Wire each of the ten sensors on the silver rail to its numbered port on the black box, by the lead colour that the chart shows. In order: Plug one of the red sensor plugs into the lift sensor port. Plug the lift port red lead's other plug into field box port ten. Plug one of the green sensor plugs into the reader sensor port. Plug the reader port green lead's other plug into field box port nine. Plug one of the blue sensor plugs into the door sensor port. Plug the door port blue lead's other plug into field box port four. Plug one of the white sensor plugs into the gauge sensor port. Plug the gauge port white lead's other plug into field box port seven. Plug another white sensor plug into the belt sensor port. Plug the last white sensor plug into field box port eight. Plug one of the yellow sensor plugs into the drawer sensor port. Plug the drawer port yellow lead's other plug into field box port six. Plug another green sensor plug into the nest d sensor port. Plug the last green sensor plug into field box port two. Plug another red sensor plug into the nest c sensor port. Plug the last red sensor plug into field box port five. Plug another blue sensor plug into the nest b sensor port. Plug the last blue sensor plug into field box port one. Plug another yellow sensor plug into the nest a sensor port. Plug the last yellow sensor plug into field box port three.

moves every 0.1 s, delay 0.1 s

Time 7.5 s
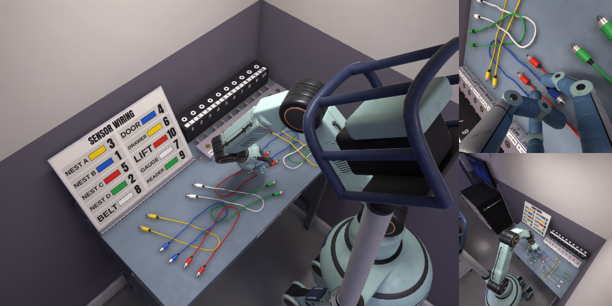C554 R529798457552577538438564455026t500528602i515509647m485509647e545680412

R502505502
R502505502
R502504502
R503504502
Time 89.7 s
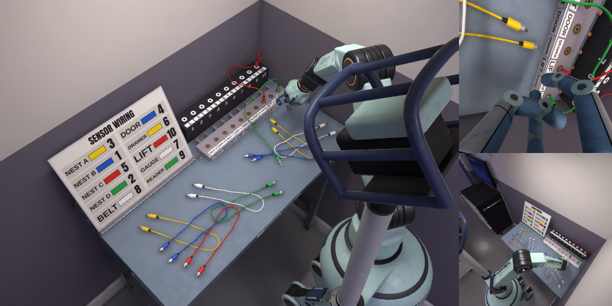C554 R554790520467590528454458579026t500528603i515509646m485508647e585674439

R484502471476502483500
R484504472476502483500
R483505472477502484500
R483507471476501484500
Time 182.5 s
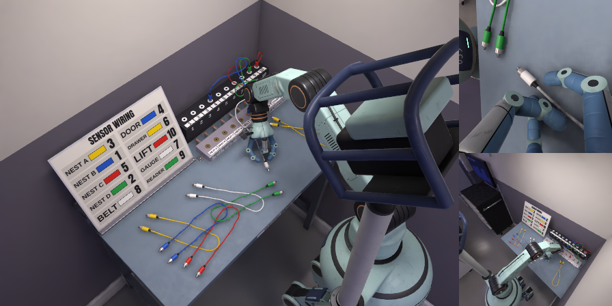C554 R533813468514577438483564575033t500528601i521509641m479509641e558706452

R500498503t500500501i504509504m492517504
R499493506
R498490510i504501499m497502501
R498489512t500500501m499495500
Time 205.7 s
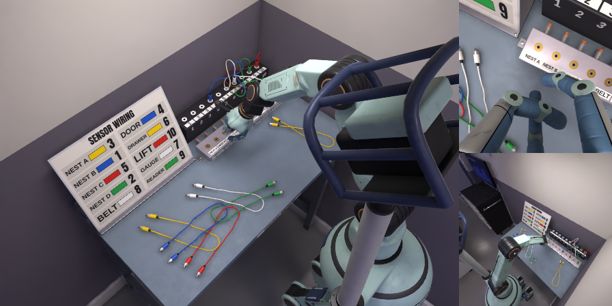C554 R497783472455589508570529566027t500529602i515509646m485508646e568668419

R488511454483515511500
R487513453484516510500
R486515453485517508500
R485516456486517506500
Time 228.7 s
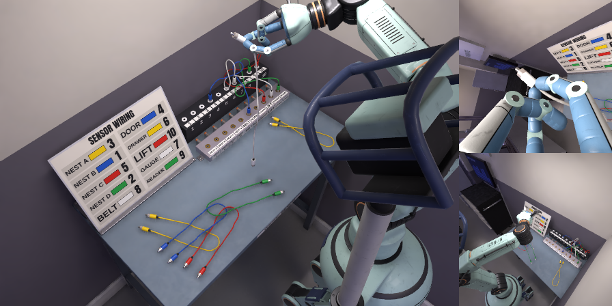C554 R510655442407535493535594503015t500528601i508504644m491504644e605652369

hold
hold
hold
hold
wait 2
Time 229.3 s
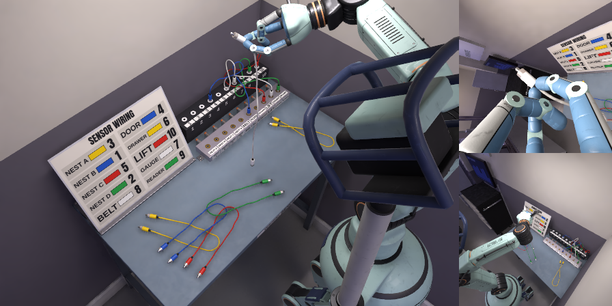C554 R510655442407535493535594503015t500528601i508504644m491504644e605652369

hold
R502500501
R504500503501502499500
R506500507507504493500
R509499509513506486500
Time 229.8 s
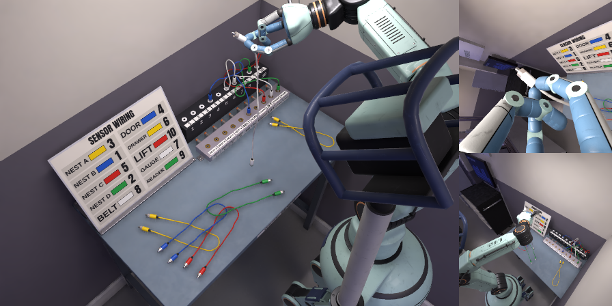C554 R511655443407535494535594503015t500528601i508504644m491504644e605652369

R514498513515508484500
R518498516516509484500
R520499519516510484500
R521500521516511484500
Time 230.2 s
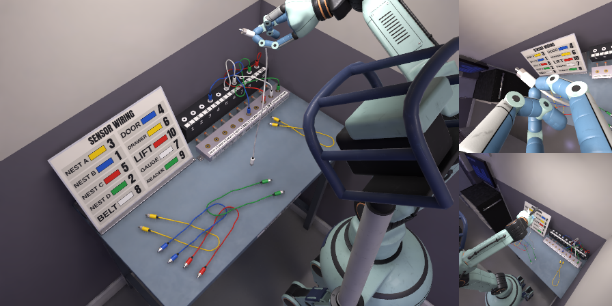C554 R517655449417554513555582517015t500528601i508504644m491504644e606652368

R523501522515511484500
R523504522514510484500
R523511523513510483500
R522519523511510482500
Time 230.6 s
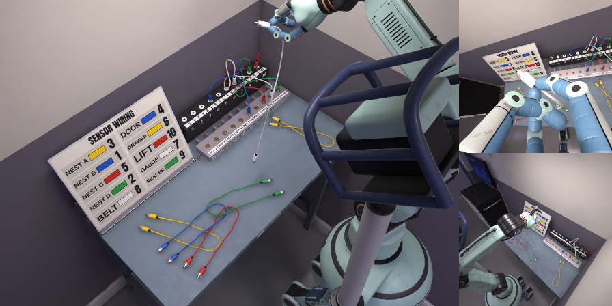C554 R527656459435565538575562523015t500528601i508504644m491504644e608652367

R521529521509508481500
R519538519508506479500
R515548516507504477500
R511555514506501476500
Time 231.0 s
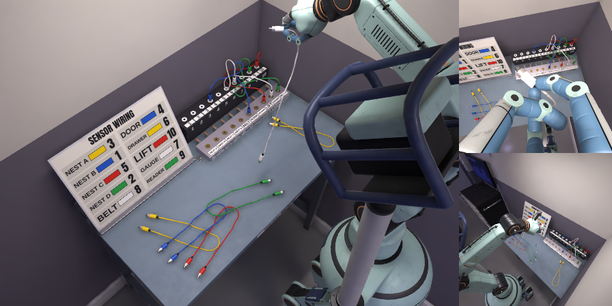C554 R537668469460573555591535521015t500528601i508504644m491504644e611652369

R506561512506498475500
R501564510506495474500
R496564509506492473500
R492561510506490473500
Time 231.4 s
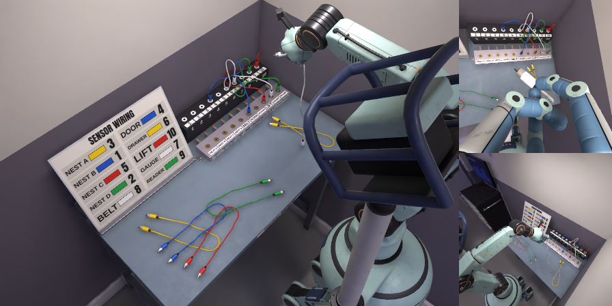C554 R540691474483577561597503524015t500528601i508504644m491504644e610652374

R489560512506489473500
R487558515507487475500
R485556518508486476500
R484553521508485477500
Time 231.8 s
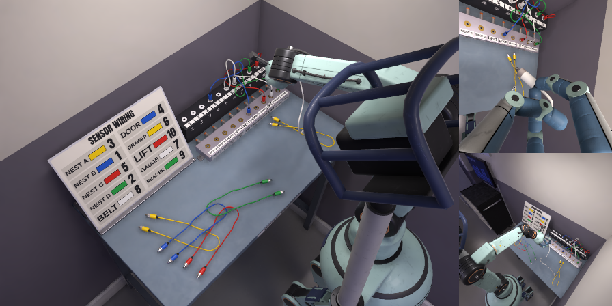C554 R536721480505572569582458538015t500528601i508504644m491504644e599652386

R481551524507484479500
R480550526506484481500
R479549527506483483500
R479549527506483485500
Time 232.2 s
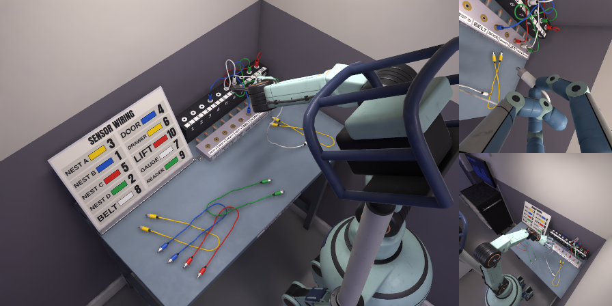C554 R528743491510561578554430548015t500528601i508504644m491504644e581657400

R481549526504484487500
R483550525502484488500
R485550523501486490500
R487548520500488491500
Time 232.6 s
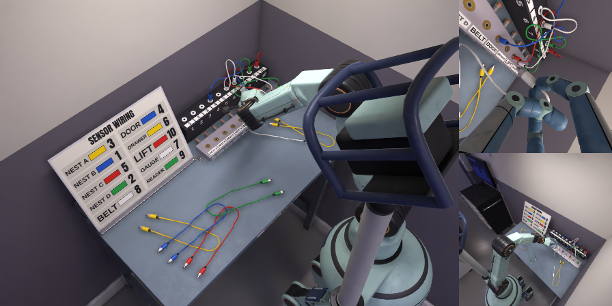C554 R519765502502555583524419553015t500528601i508504644m491504644e564667413

R488543517500488493500
R491537514500489494500
R494529511500491496500
R496523508499493497500
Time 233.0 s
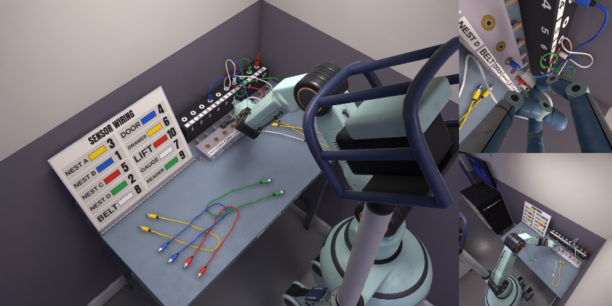C554 R513785509495555583504417555015t500528601i508504644m491504644e555679424

R498514506500496498500
R499508504
R499503502
hold
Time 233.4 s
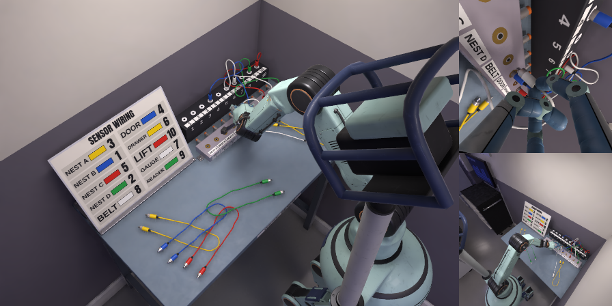C554 R511792512491556583498417556015t500528601i508504644m491504644e552684428

hold
R500502500499500500500
R500505500499500499500
R500507501499500498500
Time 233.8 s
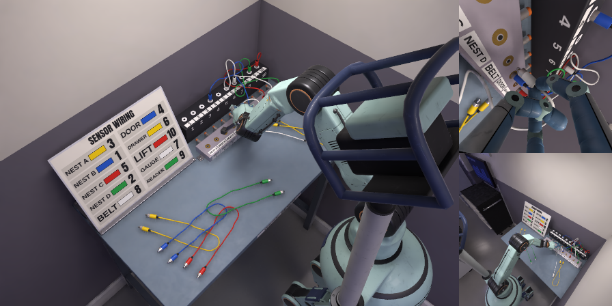C554 R511793512491556582498417556015t500528601i508504644m491504644e552685429

R500508501
R500506500499500499500
R500504500
R500502500500500499500
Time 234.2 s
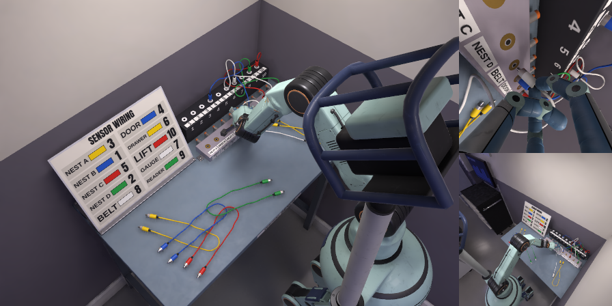C554 R511796512492557582496418557015t500528601i508504644m491504644e551686430

hold
hold
R499502500500500499500
R499503501500500498500
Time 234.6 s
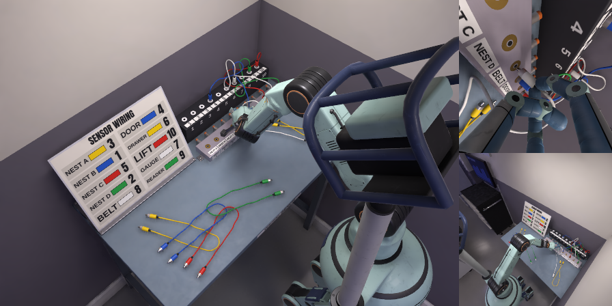C554 R511796512493557582495418557015t500528601i508504644m491504644e550687430

R499504501
R500504500
R500504499
R500505499
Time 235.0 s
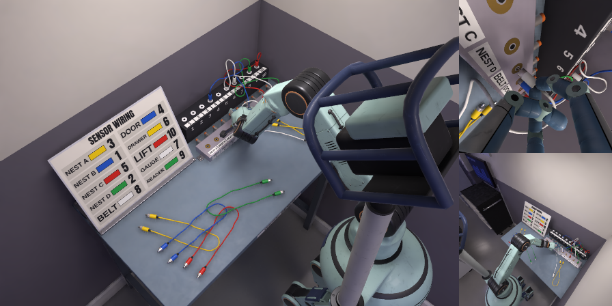C554 R511798512494557582494418557016t500528601i508504644m491504644e549688430

R500507499
R500509499
R500510499499500500500
R500511499
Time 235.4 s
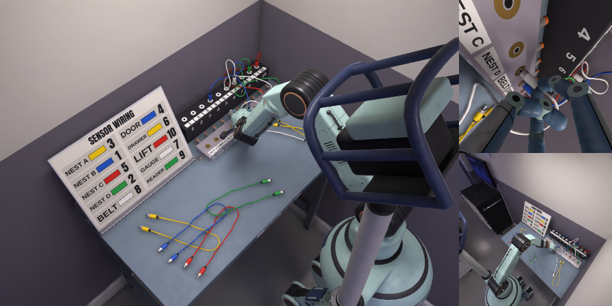C554 R511799512494557582494418557018t500528601i508508644m491508644e549689431

R501513499
R501514499
R501515499t500500501
R501516500
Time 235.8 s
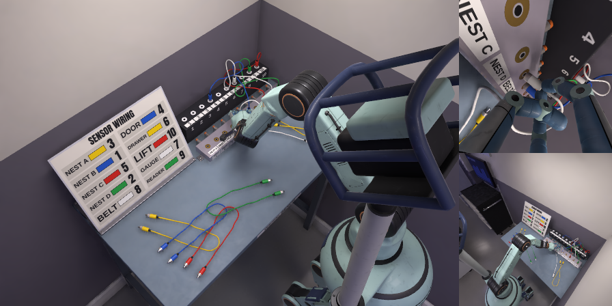C554 R511801511493556582494417556025t500528601i508514645m492515644e548691431

R501515500
R501513501
R501509502
R501505502
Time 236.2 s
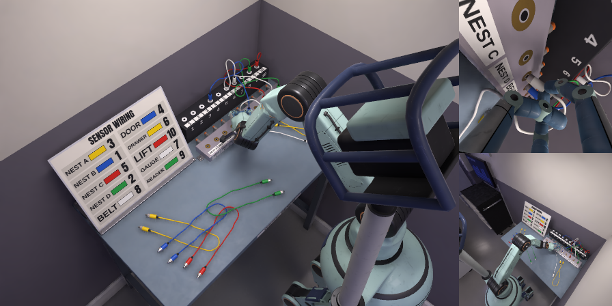C554 R511802511493556583495417555030t500529602i508518645m492519645e547692431

R501500503
R501496503
R501496503
R500497502i490494494m511494493
